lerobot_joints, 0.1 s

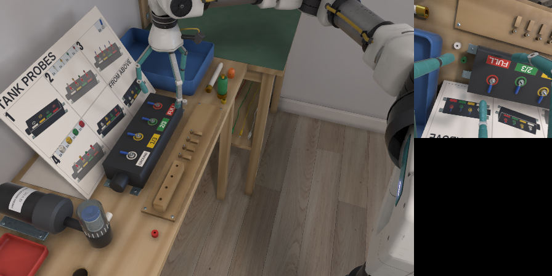R joints 96 49 -84 101 91 -94 -31, 634 -248 98, 2 4 -100, 12 99 4, 109, tips 0 -61 200, 53 31 200, -53 30 200. Torso joints 264. Base. Camera 204 397 741, 29 -61 -73, -90 -44 1
{"j1.pos": 96.4, "j2.pos": 49.1, "j3.pos": -83.7, "j4.pos": 101.2, "j5.pos": 91.2, "j6.pos": -93.9, "j7.pos": -31.1, "grip.pos": 62, "thumb_x.pos": 0.0, "thumb_y.pos": -60.9, "thumb_z.pos": 199.7, "index_x.pos": 53.0, "index_y.pos": 30.6, "index_z.pos": 199.7, "middle_x.pos": -52.7, "middle_y.pos": 30.4, "middle_z.pos": 199.7, "t1.pos": 263.5, "forward.pos": 0.0, "left.pos": 0.0, "turn_left.pos": 0.0}

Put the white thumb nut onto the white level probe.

{"j1.pos": 95.6, "j2.pos": 50.9, "j3.pos": -82.8, "j4.pos": 102.1, "j5.pos": 90.9, "j6.pos": -93.3, "j7.pos": -52.6, "grip.pos": 51, "thumb_x.pos": 0.0, "thumb_y.pos": -49.9, "thumb_z.pos": 199.7, "index_x.pos": 43.0, "index_y.pos": 24.6, "index_z.pos": 199.7, "middle_x.pos": -42.8, "middle_y.pos": 24.4, "middle_z.pos": 199.7, "t1.pos": 263.6, "forward.pos": -0.1, "left.pos": 0.0, "turn_left.pos": 0.0}
